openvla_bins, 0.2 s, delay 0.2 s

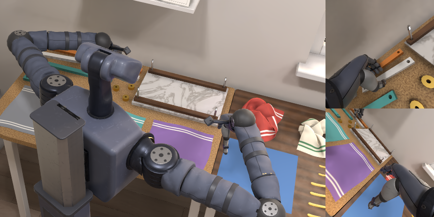R 212 104 1679, -8 72 69, -4 -69 72, 96, tips 15 -12 123, 21 106 124, 4 106 125, -13 107 122, -28 104 102. L -208 -184 2099, -7 73 68, -32 63 -71, 27, tips 15 -25 124, 21 -68 125, 4 -67 125, -12 -68 122, -28 -70 109. Base. Camera 2144, 8 -72 -69

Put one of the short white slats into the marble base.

128 128 128 128 128 128 255 128 128 128 128 128 128 128 128 128 128 128 128 128 128 128 128 131 131 128 128 128 72 128 128 128 128 128 128 128 128 128 128 128 128 128 128 128 128 128 128
